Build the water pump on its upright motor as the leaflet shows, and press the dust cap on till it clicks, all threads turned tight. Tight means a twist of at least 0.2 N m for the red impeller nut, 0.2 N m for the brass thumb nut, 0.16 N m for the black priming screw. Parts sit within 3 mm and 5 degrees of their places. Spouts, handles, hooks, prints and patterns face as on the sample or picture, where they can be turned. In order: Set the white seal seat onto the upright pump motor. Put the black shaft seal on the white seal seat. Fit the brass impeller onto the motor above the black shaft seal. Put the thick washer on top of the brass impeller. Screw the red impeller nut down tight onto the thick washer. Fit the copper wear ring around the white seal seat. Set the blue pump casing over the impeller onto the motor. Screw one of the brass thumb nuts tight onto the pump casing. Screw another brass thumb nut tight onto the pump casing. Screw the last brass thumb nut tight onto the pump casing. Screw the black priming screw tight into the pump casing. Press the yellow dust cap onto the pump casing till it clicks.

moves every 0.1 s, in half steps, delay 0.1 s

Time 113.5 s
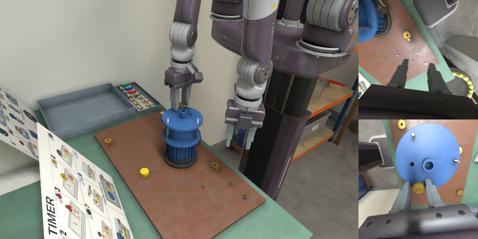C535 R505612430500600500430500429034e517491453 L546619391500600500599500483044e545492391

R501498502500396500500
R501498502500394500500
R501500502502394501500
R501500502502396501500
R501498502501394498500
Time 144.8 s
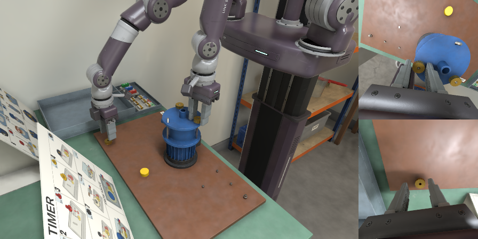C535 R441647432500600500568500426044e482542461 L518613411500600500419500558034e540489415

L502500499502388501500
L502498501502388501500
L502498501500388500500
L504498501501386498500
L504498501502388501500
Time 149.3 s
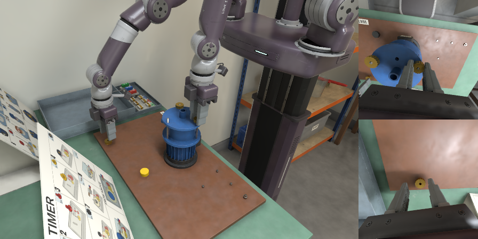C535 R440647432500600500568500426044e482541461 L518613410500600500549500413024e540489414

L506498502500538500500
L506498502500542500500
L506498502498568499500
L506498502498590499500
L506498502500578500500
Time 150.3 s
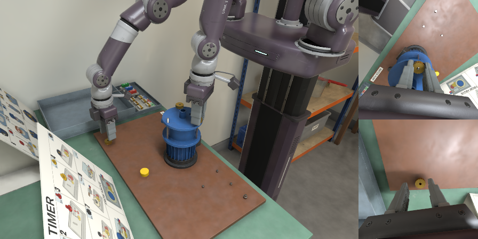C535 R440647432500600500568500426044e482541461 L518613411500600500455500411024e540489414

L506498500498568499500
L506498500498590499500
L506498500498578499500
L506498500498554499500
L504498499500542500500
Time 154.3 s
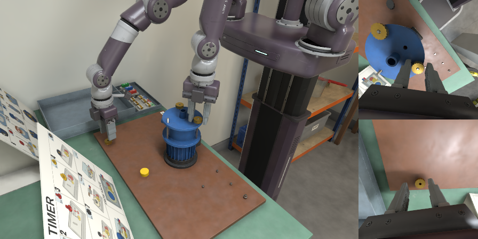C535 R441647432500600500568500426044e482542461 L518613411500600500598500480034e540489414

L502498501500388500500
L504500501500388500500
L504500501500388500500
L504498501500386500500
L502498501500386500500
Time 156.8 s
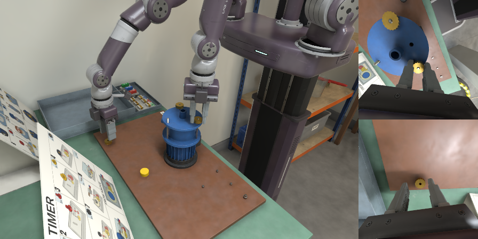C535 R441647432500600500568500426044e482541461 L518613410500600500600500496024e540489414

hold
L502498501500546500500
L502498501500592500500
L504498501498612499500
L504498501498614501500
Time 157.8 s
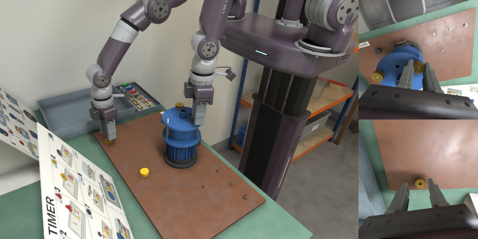C535 R441647432500600500568500426044e482542461 L518613410500600500506500400024e540489415

L502498501500608500500
L502498501499570502500
L502498501499526502500
hold
hold
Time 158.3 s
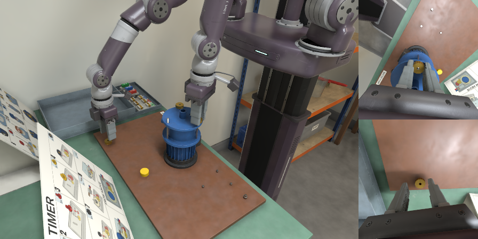C535 R441647432500600500568500426044e482542461 L518613410500600501448500415024e540489414

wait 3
L502500501
hold
hold
R501500498 L502500501498502499510
R502504494 L502496499
R502510492 L503484497500502500500
R502514494 L507470491
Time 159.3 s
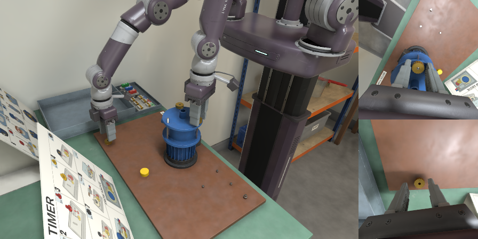C535 R440648431501600500568500426044e482543461 L518612410500600500447500415034e540489415

R501516496 L515466469500498500500
R502518499 L525470443500494500512
R504518499 L534484416500490500500
R502514499 L542500398500488500500
R502508499 L546514390498486499500
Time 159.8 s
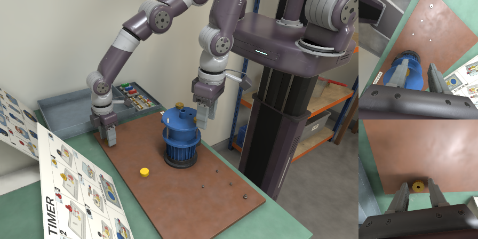C535 R440653431501600500568500426044e483549461 L523606396500600501451501413046e546483407

R502504501499500502460 L546520392498484499500
R502500501500500500460 L543526394498486499500
R501498502500500500474 L542530396498486499500
L539532409498488499500
L532530426496492499500
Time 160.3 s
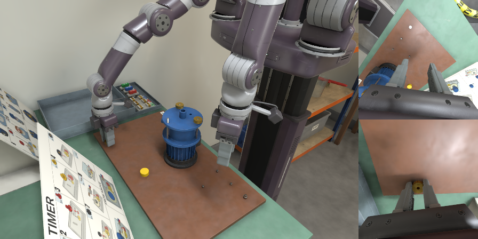C535 R440654430500600500568500426024e483551461 L534613368500600502463501407046e553489386

L522526452496496499500
R503496503 L513520477
R504488501 L506512493
R506474500500496500500
R518454495500478500500
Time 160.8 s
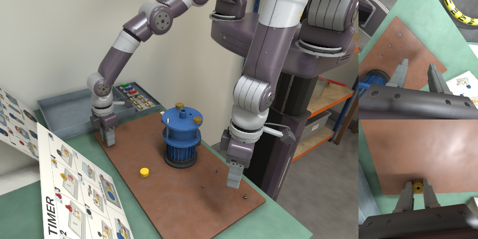C535 R441653430500600500568500427024e483550461 L538619360500600500465500406046e555496378

R534440489500454500500
R547430482501426498500 L502498501
R558426479501402498500
R562428478501392498500
R565430477501388498500
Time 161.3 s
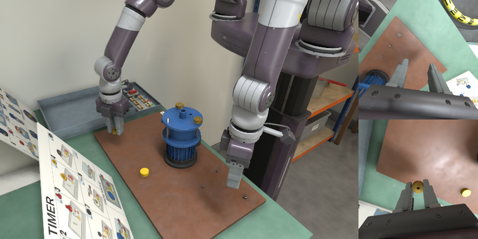C535 R451636426499600499598501479024e486529457 L538619359500600500465500406046e555496378

R565434475502390499500
R568434474502390499500
R567436476501390498500
R568436474501390498500
R570436474501390498500
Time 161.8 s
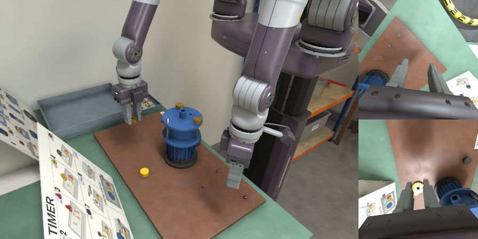C535 R469619419499600500570501572024e496509452 L538619359500600500465500406046e555496378

R570438474501390498500
R572442473501390498500
R572448473501390498500
R565458475501390498500
R557470481501394498500
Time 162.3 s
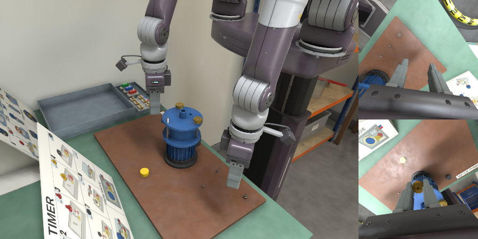C535 R487605412500600500476500597024e510495450 L538619359500600500465500406046e555496378

R544488486501412498500
R530506490501436498500
R516514496500466500500
R506514500
R501508502
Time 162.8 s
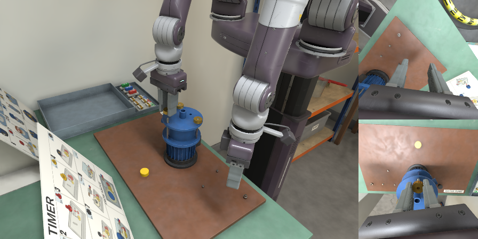C535 R496604409500600500426500567024e516493447 L538619359500600500465500406046e555496378

hold
hold
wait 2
R499498504 L499498504
R498500506
L499498504
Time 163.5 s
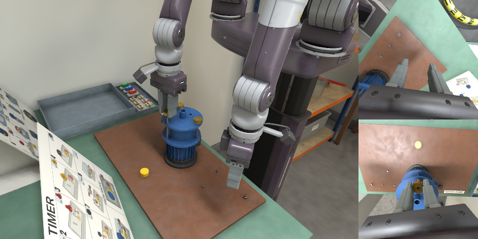C535 R496605409500600500426500567024e515494447 L538619359500600500465500406046e555496378

hold
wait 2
R502500501
R504506501
R504512501
R503514503
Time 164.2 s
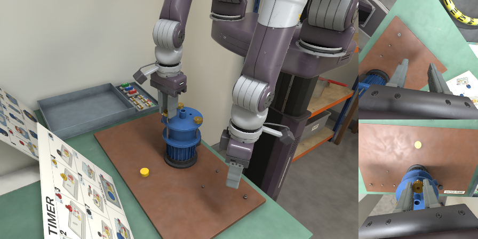C535 R496606409500600500426500567024e515494447 L537619360500600500465500406046e555496378

R501512502
R501508502
R501506502
hold
R501500502500524500500
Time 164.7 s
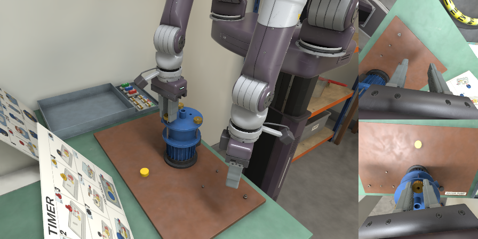C535 R496609409500600500426500567024e515496446 L537619360500600500465500406046e555496378

R501502502498568499500
R501502502498600499500
R501502502500610500500
R501502502500612500500
R501502502500612500500
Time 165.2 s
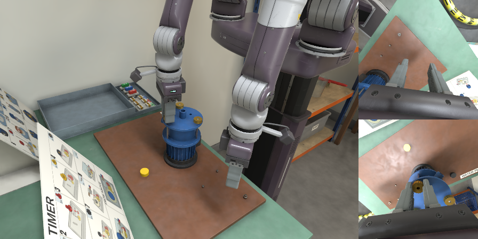C535 R496610409500600500480500598024e515497446 L537619360500600500465500406046e555496378

R501500502500612500500
R502502501500612500500
R501504502500612500500
R501504502499612502500
R501506502500614500500
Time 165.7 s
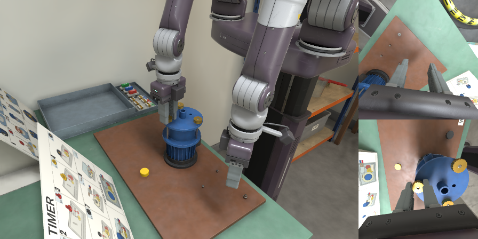C535 R496611409500600500574500567024e514498445 L537619360500600500465500406046e555496378

R501506502498614499500
R503506503498612499500
R503504503500612500500
R503504503500610500500
R503506503500612500500
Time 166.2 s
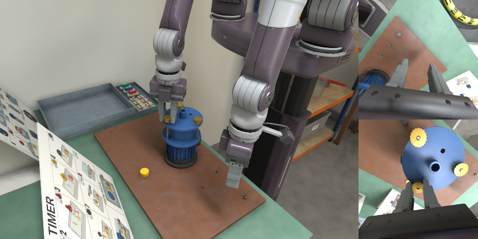C535 R496611409500600500595500469024e514498445 L537619360500600500465500406046e555496378

R503506503500612500500
R504504501500612500500
R504504501500614500500
R504504501500614500500
R504504501500612500500
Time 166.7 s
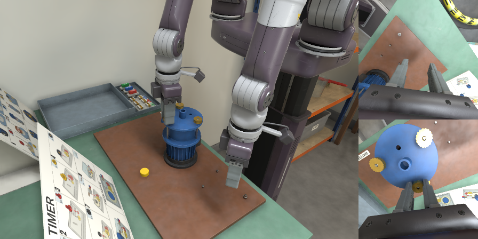C535 R496611409500600500522500402024e514498445 L537619360500600500465500406046e555496378

R504506501500612500500
R504506501499614502500
R504504501499614502500
R504504501498612499500
R504506501498612499500
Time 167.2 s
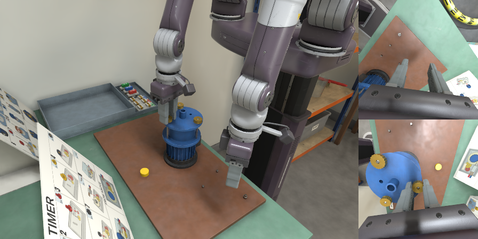C535 R496611409500600501427500432024e514498445 L537619360500600500465500406046e555496378

R504506501498612499500
R504504501500612500500
R502504501500586500500
R502504501500542500500
hold
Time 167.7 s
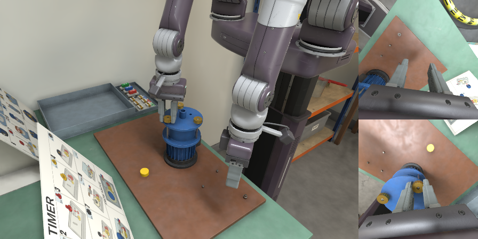C535 R496611409500600500402500522024e514498445 L537619360500600500465500406046e555496378

hold
R499498502500500500500
hold
hold
hold
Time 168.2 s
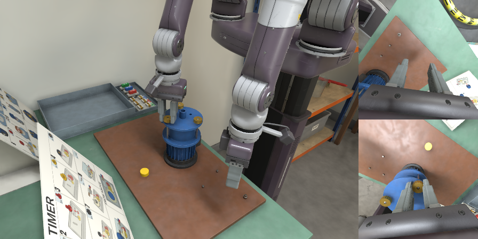C535 R496611409501600501404500528024e514498445 L537619359500600500465500406046e555496378

R501498502500500500500
hold
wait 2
R501498502500500500510
R501500502
R502504501498498499500
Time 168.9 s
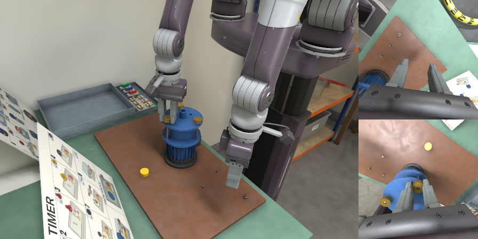C535 R496611409500600501404500528034e514498445 L537619360500600500465500406046e555496378

R502504501498468499500
R502500501500424500500
R501498502500396500500
R501500502500390500500
R499500504500388500500
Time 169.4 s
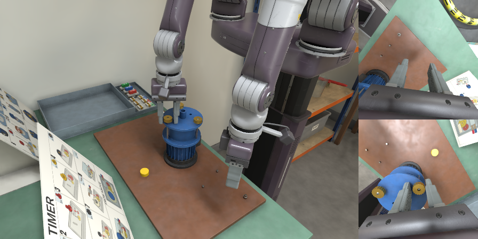C535 R496612408500600500402500482034e514499445 L537619360500600500465500406046e555496378

R499498504500386500500
R501498502500386500500
R501498502501386498500
R501498502501388498500
R499498502500388500500
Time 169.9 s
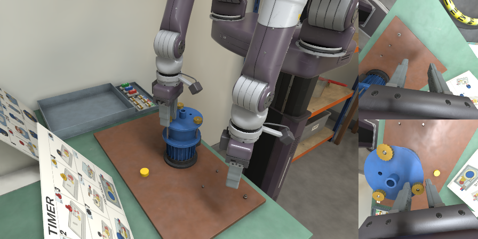C535 R496612408500600500467500405034e514499445 L537619360500600500465500406046e555496378

R501498502500388500500
R501498504500388500500
R501498504500388500500
R501498502500388500500
R501498502500386500500
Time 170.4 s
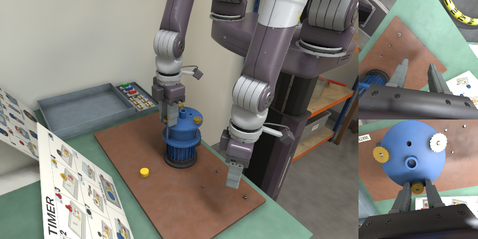C535 R496612409500600500565500424034e514498445 L537619360500600500465500406046e555496378

R499500502500388500500
R499500502500386500500
R501498502500386500500
R501498504500388500500
R501498504500388500500
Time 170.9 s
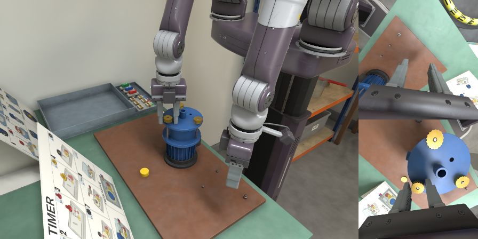C535 R496612408500600500598500519034e514499445 L537619360500600500465500406046e555496378

R501498502500388500500
R501498502500388500500
R499498502500388500500
R499498502500386500500
R501498502500386500500
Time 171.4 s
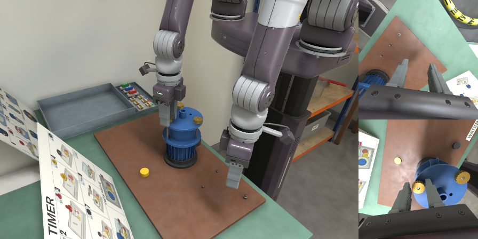C535 R496612408501600500534500594034e514499445 L537619360500600500465500406046e555496378

R501498502500386500500
R501498502500388500500
R501498504500388500500
R501498504500416500500
R499498502498462499466
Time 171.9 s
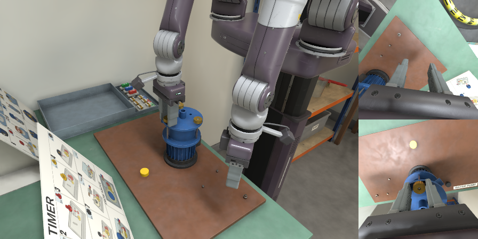C535 R496612409500600501435500576034e514499445 L537619360500600500465500406046e555496378

R499498502498520499500
R502500501500574500500
R502498501500604500500
R502498501499614502500
R502498501499614502500
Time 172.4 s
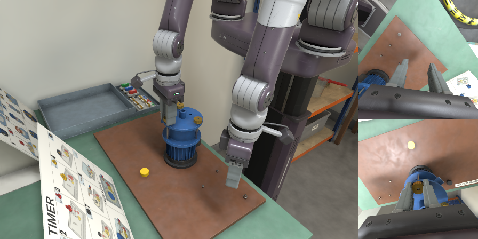C535 R496612409501600500459500591024e514499445 L537619360500600500465500406046e555496378

R502498501499614502500
R502498501500614500500
R502498501498614499500
R502498501498614499500
R502498501500616500500
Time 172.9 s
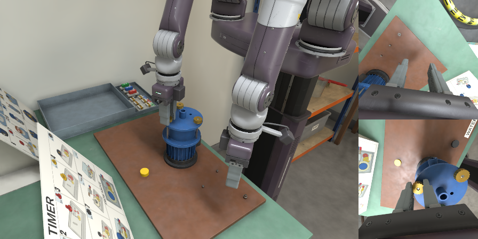C535 R496612409500600500558500581024e514499445 L537619360500600500465500406046e555496378

R502498501500614500500
R502498501499614502500
R502498501499616502500
R502498501498614501500
R502498501498612501500
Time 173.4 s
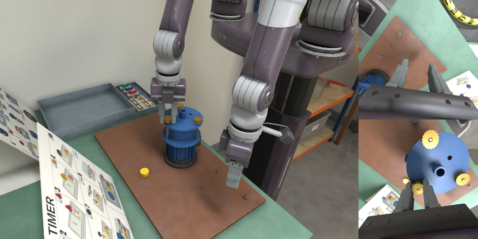C535 R496612409500600501599500489024e514499445 L537619360500600500465500406046e555496378

R502498501498612499500
R502498501500614500500
R502498501500614500500
R502498501498596501500
R502498501499564502500
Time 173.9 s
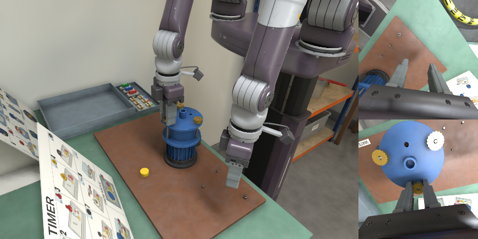C535 R496612409500600500541500409024e514499445 L537619360500600500465500406046e555496378

R502498501500544500500
R502498501500538500500
R502498501500538500500
R502498501498538499500
R502498501498556499500
